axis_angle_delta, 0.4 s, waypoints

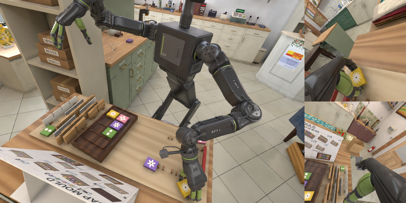R 579 -105 420, 0 0 -100, 100 0 0, 96, tips 15 -12 123, 21 106 124, 4 106 125, -13 107 122, -28 104 102. L 467 493 28, 0 -1 -100, -31 -95 0, 52, tips 15 -11 124, 24 -78 125, 7 -78 125, -10 -40 62, -21 -40 56. Base. Camera 763 527 647, -56 -53 -64, -74 67 10

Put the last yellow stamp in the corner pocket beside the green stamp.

right position: 0.0 0.0 0.0
left position: 2.1 -5.4 2.9; rotation: 0.02 -0.01 -1.00 22.1; gripper: 3.7; thumb: 0.0 -1.2 -0.1; index: 0.0 0.7 -0.1; middle: 0.0 0.7 -0.1; ring: 0.0 -0.1 -0.5; little: 0.0 -0.1 -0.3
base: 0.0 0.0 0.0
